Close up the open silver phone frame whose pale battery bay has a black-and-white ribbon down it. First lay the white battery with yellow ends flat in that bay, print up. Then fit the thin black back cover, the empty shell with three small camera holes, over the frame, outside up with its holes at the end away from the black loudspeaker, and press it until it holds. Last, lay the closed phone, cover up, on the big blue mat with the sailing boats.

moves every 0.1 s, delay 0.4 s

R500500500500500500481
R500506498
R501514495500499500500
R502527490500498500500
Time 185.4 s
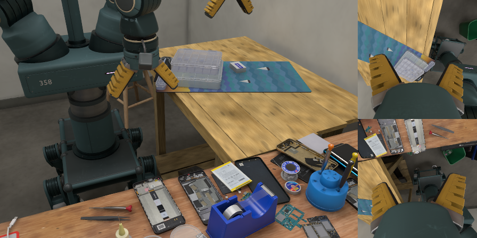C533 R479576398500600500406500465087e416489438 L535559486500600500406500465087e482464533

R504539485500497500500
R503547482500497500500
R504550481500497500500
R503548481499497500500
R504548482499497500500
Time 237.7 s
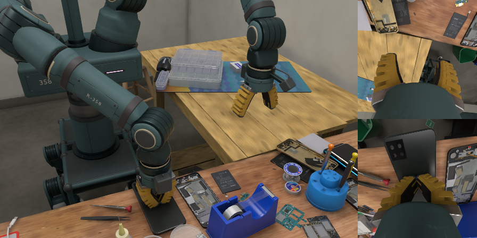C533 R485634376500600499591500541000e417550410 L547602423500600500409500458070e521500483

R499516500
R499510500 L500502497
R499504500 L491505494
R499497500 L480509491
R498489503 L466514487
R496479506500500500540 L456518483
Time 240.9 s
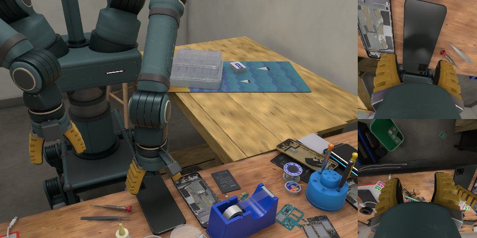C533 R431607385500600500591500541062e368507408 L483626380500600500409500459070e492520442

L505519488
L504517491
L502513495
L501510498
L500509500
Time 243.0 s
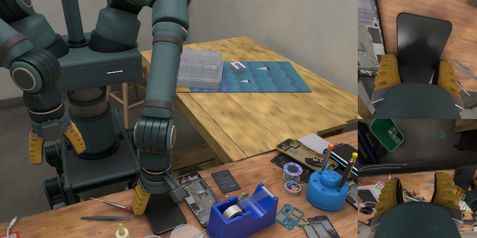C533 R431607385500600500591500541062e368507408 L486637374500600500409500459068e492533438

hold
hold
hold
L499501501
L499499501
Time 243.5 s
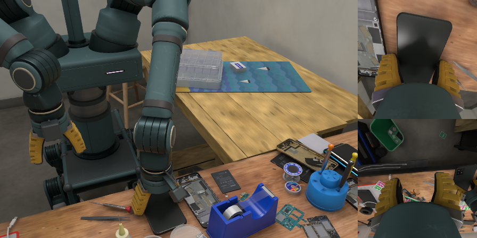C533 R431607385500600500591500541062e368507408 L486637374500600500409500459068e492533438

L499497500
L500495500
L500492501
L500489504
L502488511
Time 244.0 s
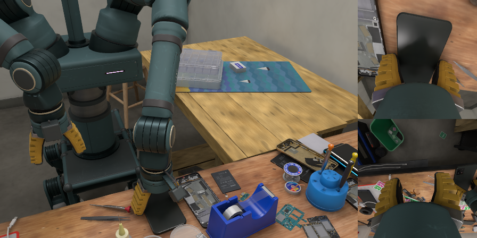C533 R431607385500600500591500541062e368507408 L486637375500600500409500459068e492533438

L506488517
L509490520
L509492520
L507495514
L504497508
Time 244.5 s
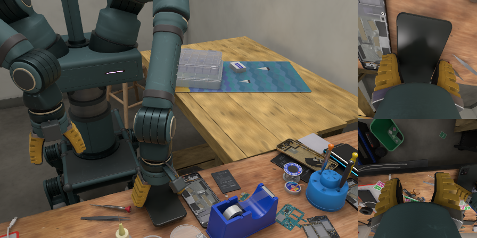C533 R431607385500600500591500541062e368507408 L487632378500600500409500459068e494526441

L502499503
hold
hold
hold
hold
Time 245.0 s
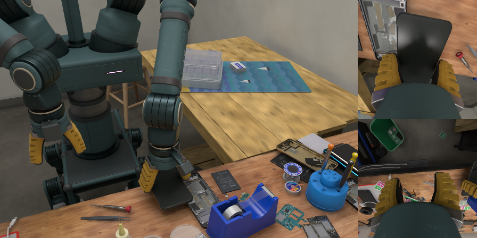C533 R431607385500600500591500541062e368507408 L490629385500600500409500459068e496521444

hold
L499499500
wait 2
L500500500
hold
L501499500
L509495504
L519489508
L532484514
L541481518
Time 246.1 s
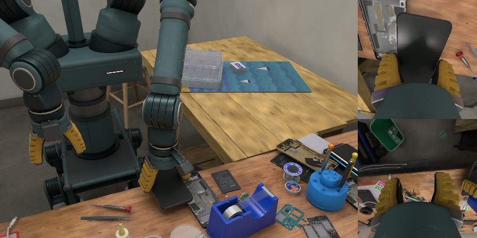C533 R431607385500600500591500541062e368507408 L489629385500600500409500459068e496521444

L548482521
L549485521
L551489522
L550492521
L551493522
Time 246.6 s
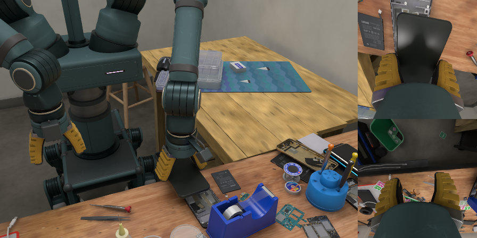C533 R431607385500600500591500541062e368507408 L504622391500600500409500459068e506514453

L549494523
L547493528e522499526
L544494533
L539495538500496500500
L535495543500492500500
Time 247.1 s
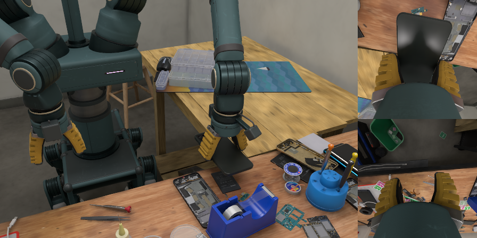C533 R431607385500600500591500541062e368507408 L530618402500600500409500459068e517513465

L529496546500488500500
L524497548500486500500
L520498551500485500500
L517498553500486500500
L514498554500486500500
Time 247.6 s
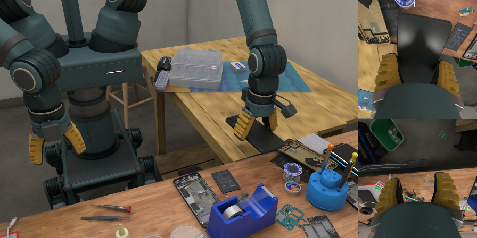C533 R431607384500600500591500541062e368507408 L550615419500600500411500454068e525510477

L513498554500486500500
L513498553500486501500
L514498554500486501500
L513498554500486500500
L513499554501486500500e501494530
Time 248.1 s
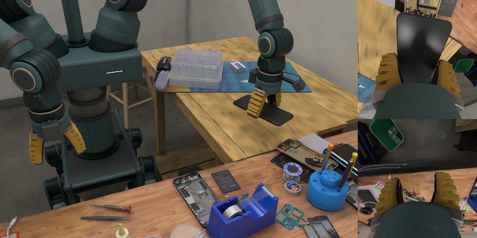C533 R431607385500600500591500541062e368507408 L561614448500600499427500431068e528501495

L512499553501486500500e501495530
L513499554500486500500e500496528
L513498552500486500500
L513498555500486500500
L513498554500486500500
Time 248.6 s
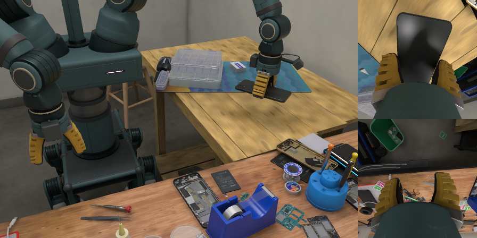C533 R431608384500600500591500541062e368507408 L568614476499600500447500415068e528497510

L513499554500486500500
L513499553500486500500
L513501553500486500500
L513507551500486500500
L511515546500487500500
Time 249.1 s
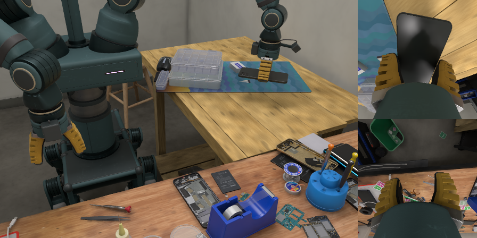C533 R431607385500600500591500541062e368507408 L575613504499600499470499404068e528496523

L508527534500492500500
L505535522
L503537512
L502532507
L501524503
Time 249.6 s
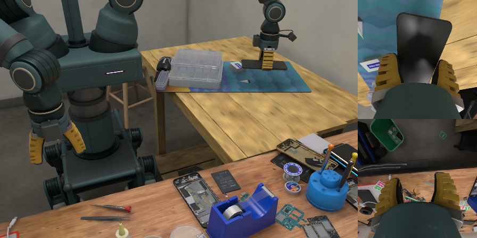C533 R431607385500600500591500541062e368507408 L581617530499600499494499400068e531502534

L500515501
L500510500
L499509500
L500506500
hold
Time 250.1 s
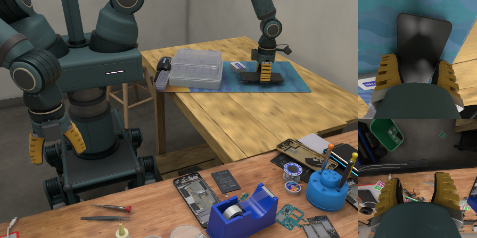C533 R431607385500600500591500541062e368507408 L582634535499600499495499400068e537514536

hold
L500503500499500500510
L500503500499500500505
hold
hold
